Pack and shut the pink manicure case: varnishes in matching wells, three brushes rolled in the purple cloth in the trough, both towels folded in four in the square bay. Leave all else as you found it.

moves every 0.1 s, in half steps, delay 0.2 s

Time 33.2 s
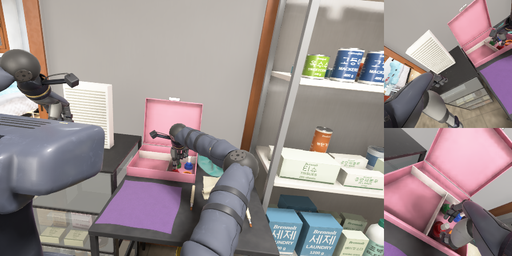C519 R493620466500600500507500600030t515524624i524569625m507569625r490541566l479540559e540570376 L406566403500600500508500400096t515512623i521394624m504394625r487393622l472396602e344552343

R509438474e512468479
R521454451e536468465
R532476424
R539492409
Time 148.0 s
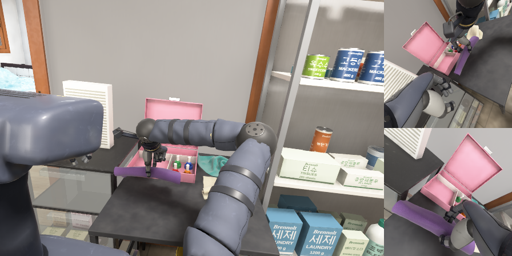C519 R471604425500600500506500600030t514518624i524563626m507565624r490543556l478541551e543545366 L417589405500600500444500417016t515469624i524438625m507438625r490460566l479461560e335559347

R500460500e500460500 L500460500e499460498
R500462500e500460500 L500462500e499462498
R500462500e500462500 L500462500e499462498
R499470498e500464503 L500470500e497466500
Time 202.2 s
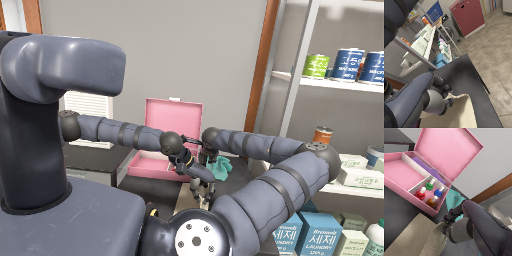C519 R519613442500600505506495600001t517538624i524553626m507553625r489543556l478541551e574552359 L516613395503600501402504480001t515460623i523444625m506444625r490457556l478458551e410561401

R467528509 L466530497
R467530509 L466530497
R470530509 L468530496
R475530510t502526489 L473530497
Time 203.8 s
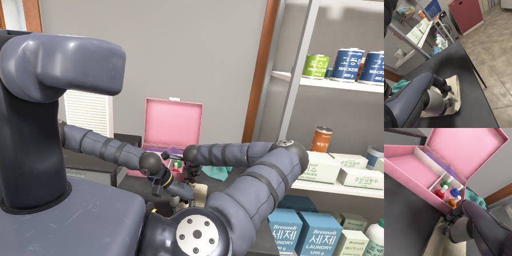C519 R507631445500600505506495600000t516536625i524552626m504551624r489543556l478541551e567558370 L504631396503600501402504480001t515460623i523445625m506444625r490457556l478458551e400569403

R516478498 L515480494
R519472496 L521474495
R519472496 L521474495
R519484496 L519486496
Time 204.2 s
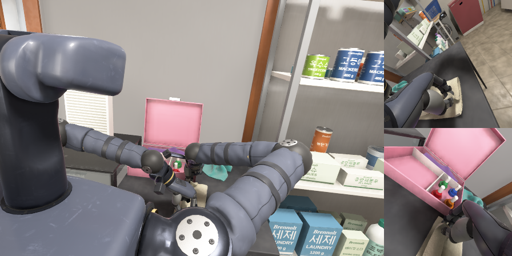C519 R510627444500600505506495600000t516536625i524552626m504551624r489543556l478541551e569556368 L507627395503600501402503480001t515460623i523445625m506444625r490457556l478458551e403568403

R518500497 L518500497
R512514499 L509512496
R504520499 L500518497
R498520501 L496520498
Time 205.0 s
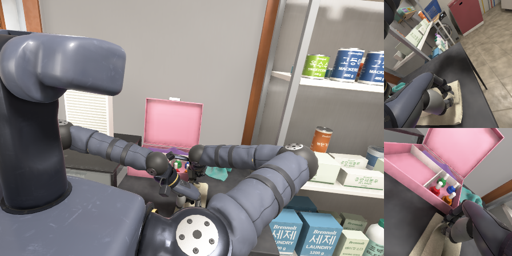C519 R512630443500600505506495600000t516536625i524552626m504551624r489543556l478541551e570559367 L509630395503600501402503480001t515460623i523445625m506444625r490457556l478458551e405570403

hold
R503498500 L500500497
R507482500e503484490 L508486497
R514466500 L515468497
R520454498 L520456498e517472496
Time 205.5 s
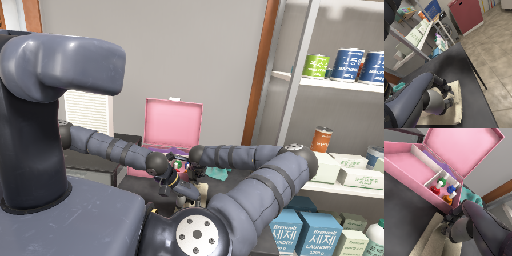C519 R513629443500600505506495600000t516536625i524552626m504551624r489543556l478541551e570557366 L510629395503600501402503480001t515460623i523445625m506444625r490457556l478458551e405569403

R523454498 L523454498
R529460499 L529462496e524492495
R536468499 L534468496e529514496
R539472497 L537472496
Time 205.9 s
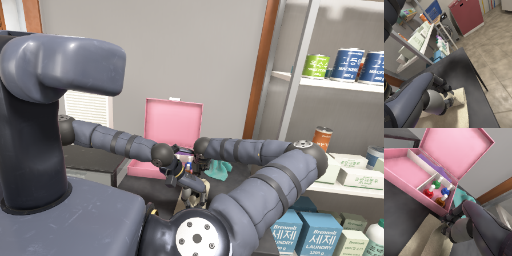C519 R517620442500600505506495600000t516536625i524552626m504551624r489543556l478541551e573554361 L514620395503600501402503480001t515460623i523445625m506444625r490457556l478458551e409565402

R538476495 L534476496
R522488497
R504500499 L500500497
R487514502 L483514500
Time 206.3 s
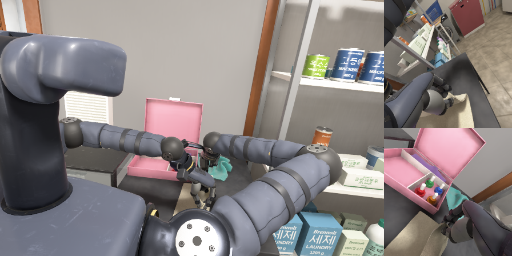C519 R524616441500600505506495600000t516536625i524552626m504551624r489543556l478541551e577554356 L520616394503600501402503480001t515460623i523444625m506444625r490457556l478458551e415566401

R473522504 L474522501
R471524504 L471526501
R472526502 L471526501
R473526504 L473526500
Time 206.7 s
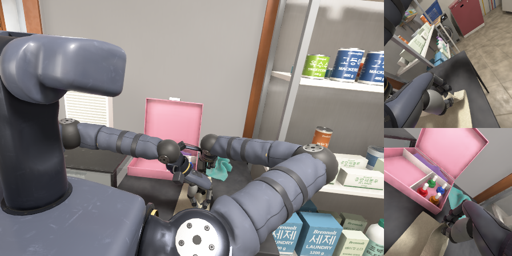C519 R520620442500600505506495600000t516536625i524552626m504551624r489543556l478541551e575555360 L516620394503600501402503480001t515460623i523445625m506444625r490457556l478458551e411568402

R473526504 L474524501
R478524503e485502520 L477524502
R483526504e487500516 L481526501
R488524504e490506514 L487524499
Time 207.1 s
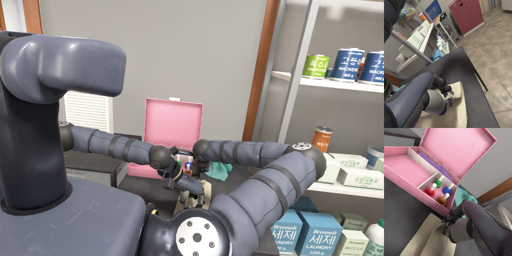C519 R514625443500600505506495600000t516536625i524552626m504551624r489543556l478541551e572556364 L510625395503600501402503480001t515460623i523445625m506444625r490457556l478458551e405571403

R492520503 L493522497
R498512501 L498512497
R501504502
L500500497
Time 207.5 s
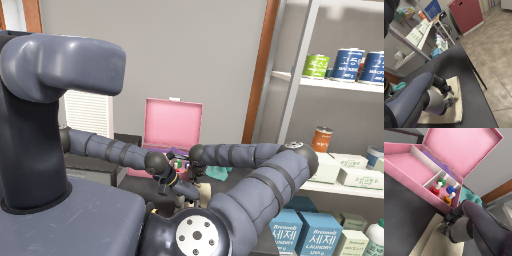C519 R512630443500600505506495600000t516536625i524552626m504551624r489543556l478541551e570557367 L508630395503600501402503480001t515460623i523445625m506444625r490457556l478458551e404574403

hold
Lm499510495
Rt501519493i498494497m501498498r500499502l501499501 L499500498t502490496i499503498m499504497r500501502l500501501
R498498501t499501498i500509500m502510500r501496504l501499503 L496500498t501507500i500491500m500491499r500503504l501503503
Rt499489500i500516501m502518501r500498508l501498507 L493500497t500519501i500483500m500483500r500502505l501502507
R496496501t499486500i500517500m501518501r500499507l500499505 L492498499t501521502i500482501m501484501r500501507
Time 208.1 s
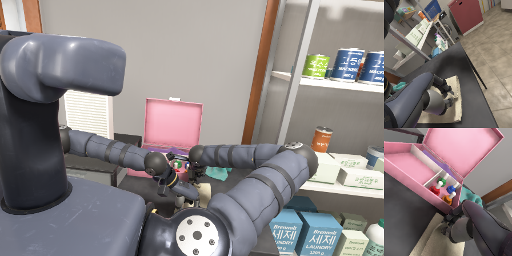C519 R512630443500600505506495600001t516536625i524553626m505552624r490542557l478541551e570557367 L508630395503600501402503480002t514460623i523443625m506442625r490458557l478459552e403574403

R496496501t499487500i500512499m500512501 L490498500i500489501m500489501l500500504
R496496501t500494500i500505499m500504500r500500502l500500502 L490496500t500506500m500497500r500500504
R496494501t500499500r500500502 L492496499l500500501
R496492501i500499500r500500501 L493496500l500500501
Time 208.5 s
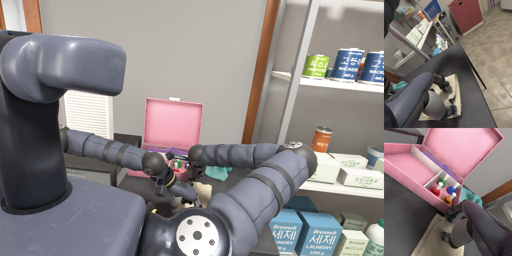C519 R512629443500600505507495600031t515523624i524571625m506569625r490540565l478539557e570557367 L506630394503600501402503480041t515481625i523426626m506425626r490460565l479461558e401574403

R497490500i500499500l501500501 L494496502
R497486500 L494492502
R500480500 L494484499
R500472500l500500501 L493474500
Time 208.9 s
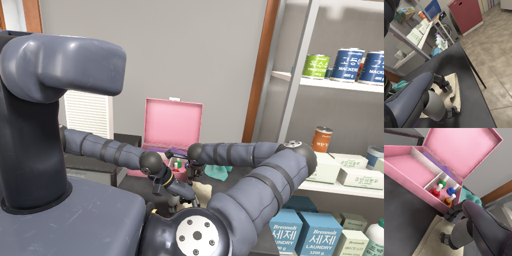C519 R511627443500600505506495600032t515523624i524570625m506571625r490540566l479539559e569556367 L505629394503600501402503480041t515481624i523425626m506425625r490460566l478461559e400573403

R500462497 L488460501e487474499
R504450495 L486448500e482464498
R511440492 L481438501e476464497
R516438488 L478438501e478468496
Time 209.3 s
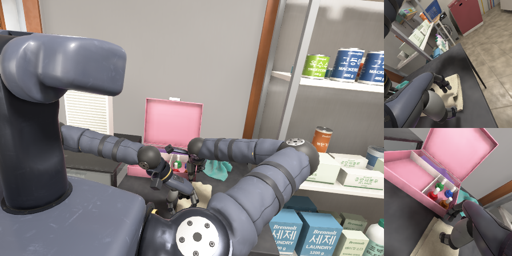C519 R511621443500600505506495600032t515523624i524570625m506571625r490540566l479539560e570553365 L503622395503600501402503480041t515481624i523425626m506425625r490460566l478461559e397568403

R513460491 L487460499e488474496
Le499490498
L501500502
hold
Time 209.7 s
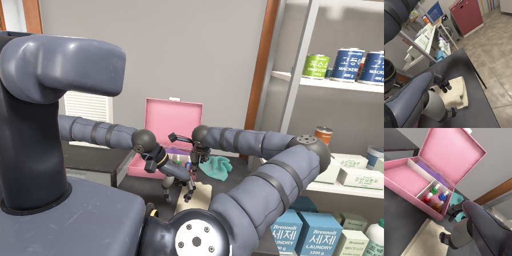C519 R514610441500600505507495600032t515523624i524570625m506571625r490540566l479539560e572550361 L499612394503600501402504480041t515481624i523425626m506425625r490460566l478461559e394563402

hold
L499500498
hold
hold
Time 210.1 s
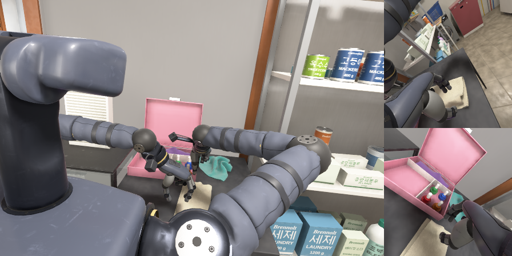C519 R514611441500600505506495600032t515523624i524570625m506571625r490540566l479539560e572550361 L499612395503600501402503480041t515481624i523425626m506425625r490460566l478461559e394563402

hold
R512494504t500491500i500509500m500509500 L504502499500486497500t500506500i500494500m500494500
R526490509t500490500i500510500m500510500 L512504499500472497500
R532488511 L517506500502468499500
R534488510e508496487 L520506501502466499500
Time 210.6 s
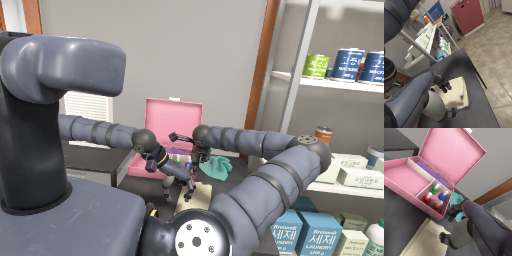C519 R515610442500600505506495600041t515519624i524575625m507575625r490540566l479539560e573551360 L500612395504600501404504474046t515484624i523422626m506422625r490460566l478461559e396562402

R534488510 L517506500500466497500
R532488511 L517506500500466497500
R531490510 L516506501500466500500
R534490510 L517506500500466500500
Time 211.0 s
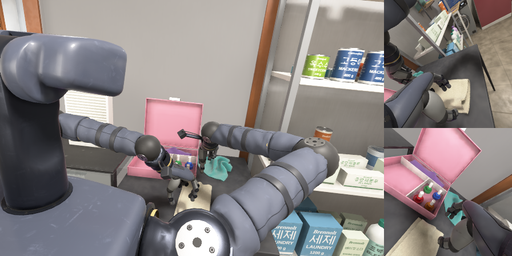C519 R523607444500600505506495600052t515513624i524580625m507581625r490540566l479539560e575551357 L504613395505600502413506450052t515487624i523420626m506419625r490460566l478461559e403561402

R534490510 L517506500502466499500
R531490510 L517508500502466499500e544520496
R530492511 L514510500502466499500e545526495
R529494514 L512512499502464499500e547514491
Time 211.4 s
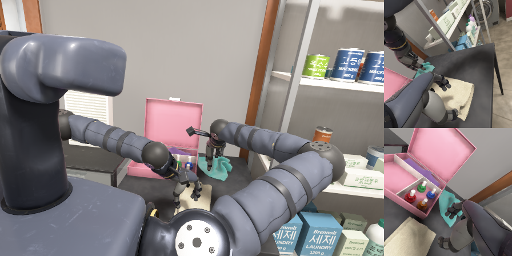C519 R530605447500600505506495600052t515513624i524580625m507581625r490540566l479539560e577552355 L508615395505600504429506430052t515487624i523420626m506419625r490460566l478461559e411562401

R526496513 L510514500503466500500
R525498514 L509518499503466500500e546522489
R525500514 L509518499502466499500e540534491
R525500514 L509518499502466499500e541528488
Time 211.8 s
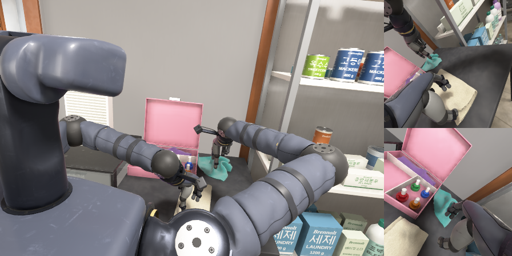C519 R536604449500600505506495600052t515513624i524580625m507581625r490540566l479539560e578552354 L510618395504600507450508414052t515487624i523420626m506419625r490460566l478461559e421566399

R525500514 L509520499503466500500
R525498514 L510522498503466500500
R528498519e498496501 L509528499502470499500
R531500523 L506536498500476500500
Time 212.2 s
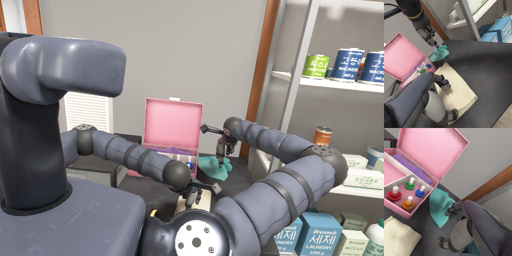C519 R542604453500600505506495600052t515513624i524580625m507581625r490540566l479539560e578554354 L512622395503600509473509404052t515487624i523420626m506419625r490460566l478461559e430571396

R527500520e498502504 L502538499501486502500e519538492
R520500518 L500534500e505544497
R512500511 L500522500e497532500
L500508500500500500500e502510499
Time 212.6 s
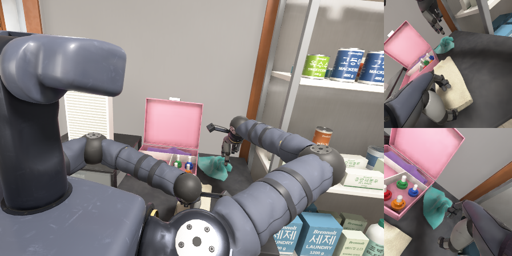C519 R548604457500600505506495600052t515513624i524580625m507581625r490540566l479539560e577554356 L513630395501600510488510401052t515487624i523420626m506419625r490460566l478461559e434578394

Le500502500
hold
hold
L498504501
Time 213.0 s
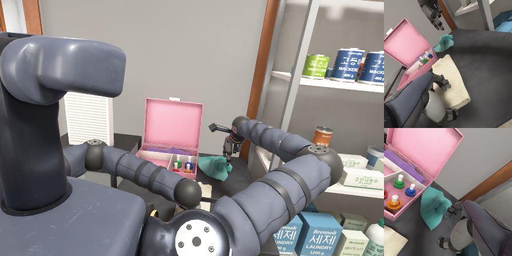C519 R549604458500600505506495600052t515513624i524580625m507581625r490540566l479539560e577554356 L513631395501600510488510401052t515487624i523420626m506419625r490460566l478461559e434580394

L498508501e497520500
L500512500497500500500e499526498
L499512498e500524497
Le499516498
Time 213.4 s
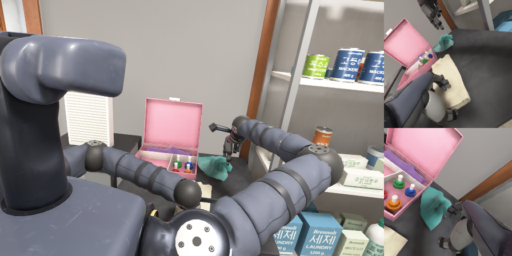C519 R549604458500600505506495600052t515513624i524580625m507581625r490540566l479539560e577554356 L513633395501600509488509401053t515487624i523419626m506419625r490460566l478461559e434583394

L500506500
L500506500m500501500
Li501501499
Lt500496500i500504499m500504500
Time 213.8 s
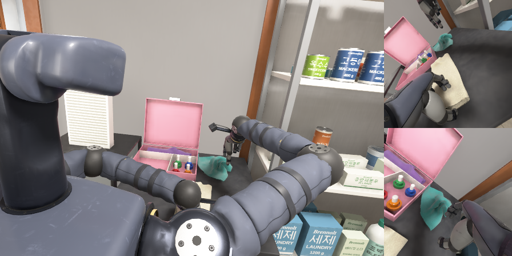C519 R549604458500600505506495600052t515513624i524580625m507581625r490540566l479539560e577553356 L513633395501600508488509401053t515487624i523419626m506419625r490460566l478461559e434585394

Lt500488500i500512500m500512500
L500506500498500501500m500512500
Lt500489500i500511500m500511500
L500506500496500501500t500497500i500502500m500502500
Lt501489497i499507498m500506498r500500497l501500498
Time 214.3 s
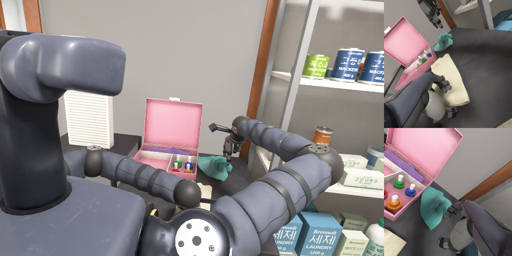C519 R549604458500600505506495600052t515513624i524580625m507581625r490540566l479539560e577554356 L513633395501600508488508401033t515477624i524428626m506429625r490460566l478461559e434585394

Lt502480494i499511497m499510496
L499506498496500501500t502481494i499511497m499511497r500500497l501500497
L499506498t501487496i499509498r500500497
Lt500493498m500505499r500500497l500500498
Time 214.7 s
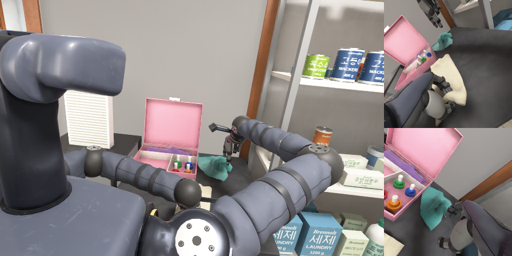C519 R549604458500600505506495600052t515513624i524580625m507581625r490540566l479539560e577554356 L513633395501600507488507401011t517463621i523437624m506437622r490460564l479461558e433585394

Lt500496499i500505500m500503500r500500497l500500498
Lt499499501i500503501m500501501r500500497l500499498
Lt499502501i500502500l500499498
Lt499502501i500502500m501500501r500499497l500499498
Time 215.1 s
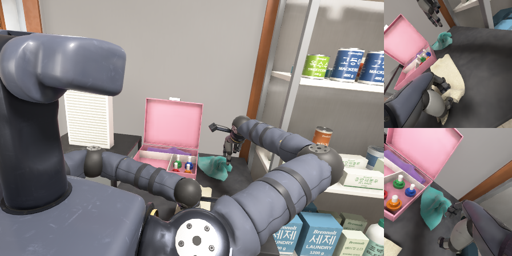C519 R549604458500600505506495600052t515513624i524580625m507581625r490540566l479539560e577553356 L513633395501600506488506401006t517461621i523439624m506440623r490460560l479461555e433585394

R500500500 Lt499503501i500501500r500499498
Lt499503501m500500501r499498500
Lt499503501m500499501r499499502l500500501
Lt499503501i500500501r500500503l500500502
Lr500501503l500501503
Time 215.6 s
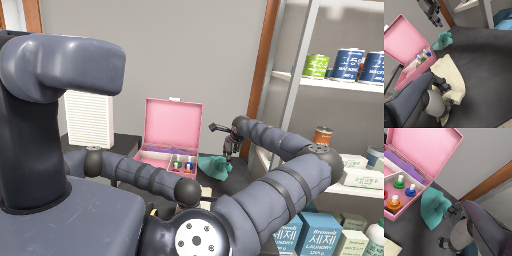C519 R548604458500600505506495600052t515513624i524580625m507581625r490540566l479539560e577553356 L513633395501600506488506401011t516466623i523439625m506440624r490458558l478459553e433585394

Lr500501503
Lm500499501l501501502
Lt500496499i500502499m500501500r500500502l501500502
Lt501487497i499506498m500505499r500499500l501500500
Lt502479493i499510497m500509497r500499498l500499498
Lt502480492i499511496m499509496
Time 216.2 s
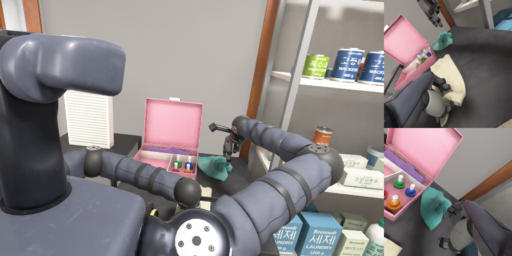C519 R549604458500600505506495600052t515513624i524580625m507581625r490540566l479539560e577553356 L513633395501600506488506401011t515466623i523440625m506441624r490459563l479461557e433585394

Lt502481492i499511496m499509496r500500497l500499498
Lt502481492l500499498
Lm500509497r500499497l500499498
Lt502481492l500499498
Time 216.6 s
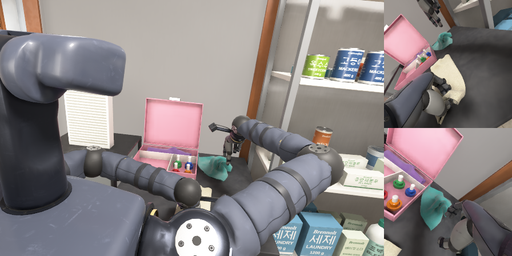C519 R549604458500600505506495600052t515513624i524580625m507581625r490540566l479539560e577553356 L513633395501600506488506401004t516462623i524442624m506443623r490458560l478459554e433585394

Li498511497r500499497l500499498
L500500500m499509496
L501486502t502480491i498512496
L501472504t502479491m499510496
